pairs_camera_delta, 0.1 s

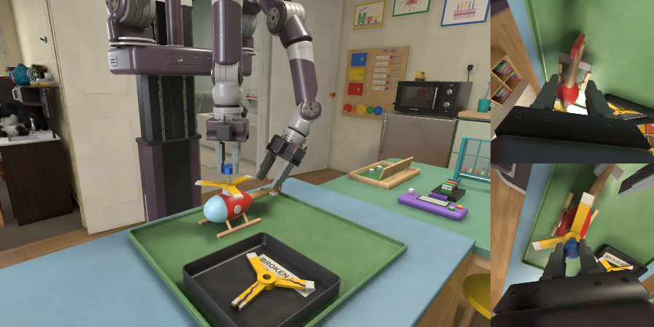R -42 12 718, -1 96 28, 98 6 -17, 27. L 64 47 808, -51 86 6, 62 41 -67, 50. Base. Camera 380, 1 -96 -29

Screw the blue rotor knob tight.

R: position x=+0 y=+10 z=+3 rotation rx=-0.1 ry=+0.1 rz=+0.0 grip=-27 | L: position x=-12 y=+20 z=+3 | base forward=+0 left=+0 turn_left=+0.0
